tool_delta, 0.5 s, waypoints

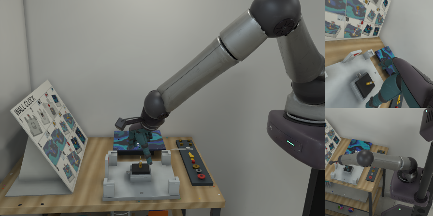R -54 410 875, 9 98 16, -51 -9 85, 96, tips 15 -12 123, 24 106 124, 6 104 126, -10 40 66, -21 39 59. Base. Camera 1352, 1 28 96, 100 -4 0

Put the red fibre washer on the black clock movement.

R438466495499508454473t500518501i500482501m500483500r500500500l500500500 B500500500
